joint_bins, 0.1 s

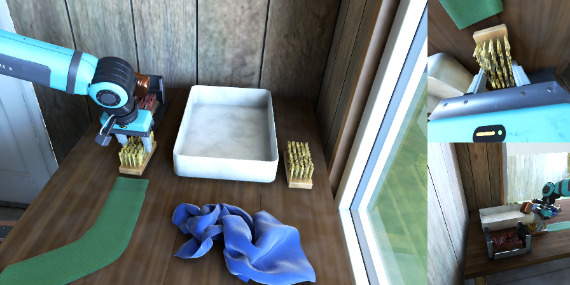R joints 28 -11 121 19 64 -79, 527 -171 52, 24 21 -95, -69 72 -2, 52. Base. Camera 264 -859 587, 48 65 -59, 81 -58 3

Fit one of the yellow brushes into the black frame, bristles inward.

123 121 133 121 116 136 96 128 128 128
